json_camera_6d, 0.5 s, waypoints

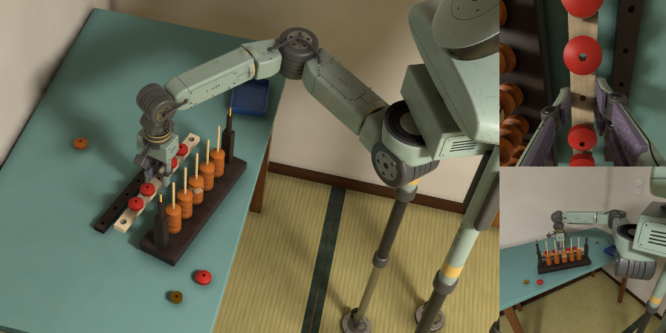R -218 25 1944, -6 66 75, -88 -39 27, 27. Base. Camera 2300, 7 -65 -75
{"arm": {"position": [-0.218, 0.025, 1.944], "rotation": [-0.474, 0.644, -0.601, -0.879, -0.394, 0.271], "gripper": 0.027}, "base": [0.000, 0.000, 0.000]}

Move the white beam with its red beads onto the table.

{"arm": {"position": [-0.220, 0.039, 1.960], "rotation": [-0.474, 0.641, -0.604, -0.878, -0.399, 0.265], "gripper": 0.015}, "base": [0.000, 0.000, 0.000]}
